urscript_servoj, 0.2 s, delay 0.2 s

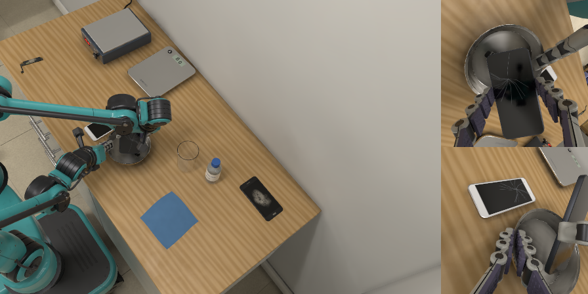R joints -23 -9 139 9 46 139, 424 19 40, 59 38 -71, 75 -57 32, 5. L joints -30 30 108 -16 109 90, 500 -15 89, -16 39 -91, -86 39 32, 69. Torso joints 68. Camera 175 -639 1330, 38 29 -88, 78 -61 13
servoj([-0.3978, -0.1507, 2.4287, 0.1653, 0.8021, 2.4265]) # right
rq_move(244) # right
servoj([-0.5203, 0.5252, 1.8918, -0.2757, 1.9091, 1.5697]) # left
rq_move(103) # left
set_torso([0.068])

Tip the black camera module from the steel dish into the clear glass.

servoj([-0.4002, -0.1505, 2.4303, 0.1601, 0.7990, 2.4285]) # right
rq_move(255) # right
servoj([-0.5168, 0.5089, 1.8474, -0.2772, 1.9066, 1.5716]) # left
rq_move(125) # left
